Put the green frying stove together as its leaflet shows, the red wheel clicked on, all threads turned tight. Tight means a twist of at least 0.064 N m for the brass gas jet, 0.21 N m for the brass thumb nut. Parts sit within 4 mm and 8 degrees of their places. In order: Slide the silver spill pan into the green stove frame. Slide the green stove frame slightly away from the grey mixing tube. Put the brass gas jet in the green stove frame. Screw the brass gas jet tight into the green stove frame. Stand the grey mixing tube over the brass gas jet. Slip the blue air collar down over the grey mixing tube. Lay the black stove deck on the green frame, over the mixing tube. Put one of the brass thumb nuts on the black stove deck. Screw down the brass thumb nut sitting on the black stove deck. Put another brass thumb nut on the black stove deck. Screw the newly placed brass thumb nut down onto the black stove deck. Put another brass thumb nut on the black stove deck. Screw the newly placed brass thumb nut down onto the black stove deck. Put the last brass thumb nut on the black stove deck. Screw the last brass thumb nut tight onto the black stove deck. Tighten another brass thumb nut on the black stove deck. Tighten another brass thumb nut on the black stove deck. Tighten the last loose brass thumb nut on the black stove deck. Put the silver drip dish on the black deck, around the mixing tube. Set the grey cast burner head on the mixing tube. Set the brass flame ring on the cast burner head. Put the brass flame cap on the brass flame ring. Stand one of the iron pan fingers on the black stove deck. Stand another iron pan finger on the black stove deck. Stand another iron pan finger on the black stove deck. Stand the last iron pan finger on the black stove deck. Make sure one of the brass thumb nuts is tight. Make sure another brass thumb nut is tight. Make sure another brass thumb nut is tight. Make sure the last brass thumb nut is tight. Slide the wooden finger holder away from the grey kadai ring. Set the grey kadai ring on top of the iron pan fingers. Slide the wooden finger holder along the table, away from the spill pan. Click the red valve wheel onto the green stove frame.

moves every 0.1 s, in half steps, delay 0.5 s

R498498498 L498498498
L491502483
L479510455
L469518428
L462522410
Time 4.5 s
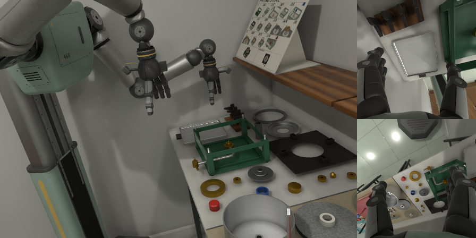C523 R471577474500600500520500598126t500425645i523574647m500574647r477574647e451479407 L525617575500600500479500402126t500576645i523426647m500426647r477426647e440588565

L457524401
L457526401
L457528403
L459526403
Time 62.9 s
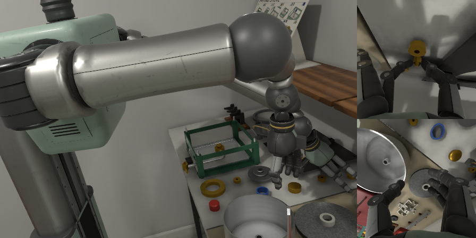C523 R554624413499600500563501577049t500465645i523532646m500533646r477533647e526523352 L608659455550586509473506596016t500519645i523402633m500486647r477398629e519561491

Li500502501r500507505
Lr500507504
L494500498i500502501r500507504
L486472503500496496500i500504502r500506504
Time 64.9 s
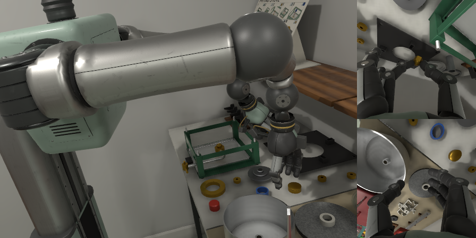C523 R554624413499600500563501577049t500465645i523532646m500533646r477533647e526523351 L559628493542587525438507578009t500516644i523422645m500489646r477422645e499541536

L403530543502476500500t500492497i500501500m500511495e477510516
L430544529502480500500t500496499m500506498e492526503
L459550515502484500500t500497499i500498499m500505498r500498499e510528493
L482532503i500495498r500496498e512518493
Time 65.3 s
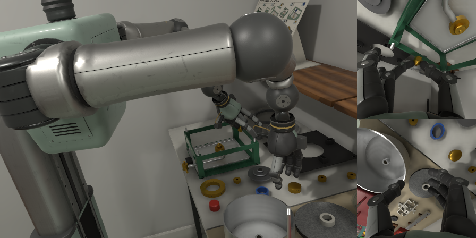C523 R554624413499600499563501577049t500465645i523532646m500533646r477533647e526523351 L536627505538587532427507569009t500516644i523422645m500489646r477422645e492529544

L496508498500498500500r500495497e504502498
Li500495498r500495498
hold
hold
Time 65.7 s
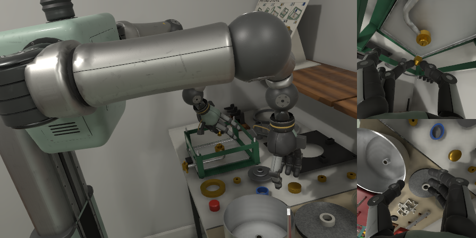C523 R554624413499600499563501577049t500465645i523532646m500533646r477533647e526523351 L520636512534586538418507557010t500516644i523423645m500489646r477422645e489533545

hold
L500498496r500499499
L500498494
hold
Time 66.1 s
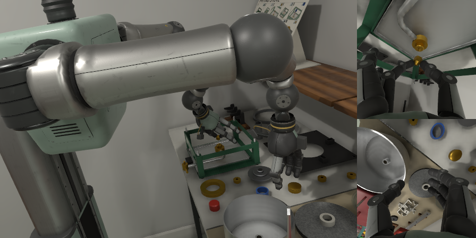C523 R554624413499600500563501577049t500465645i523532646m500533646r477533647e526523351 L520637512533586539417507556010t500516644i523417643m500488646r477416643e489533545

hold
hold
L494502498497496490500
L494508498497490482500
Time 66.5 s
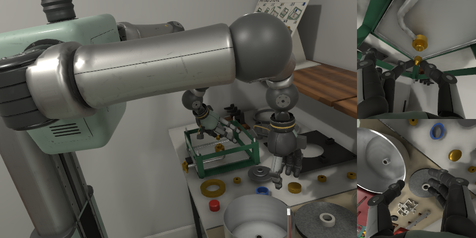C523 R555624413499600499563501577049t500465645i523532646m500533646r477533647e526523351 L520637512533586539417507556010t500516644i523416642m500488646r477416642e490534544

L492510501497488480500
L494510498495488480500
L494510498495488480500
L494510498495488480500
L494504498e482508507
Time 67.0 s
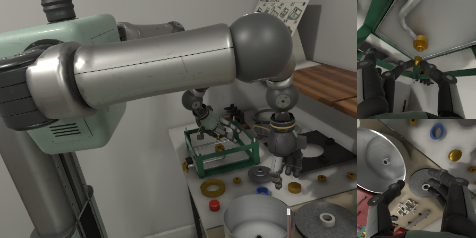C523 R554624413499600500563501577049t500465645i523532646m500533646r477533647e526523351 L520638512536585539417511554010t500516644i523416642m500488646r477415642e489535545

L496498498500498496500
hold
hold
hold
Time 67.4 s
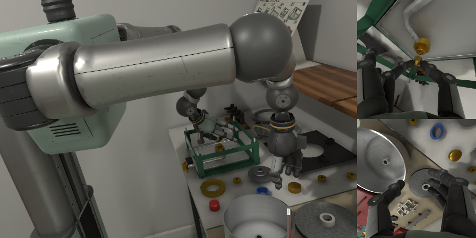C523 R554624413499600500563501577049t500465645i523532646m500533646r477533647e526523351 L519640512544581539415524546010t500516644i523416642m500488646r477415642e487538545

hold
L498498496
L500498496
L500500496
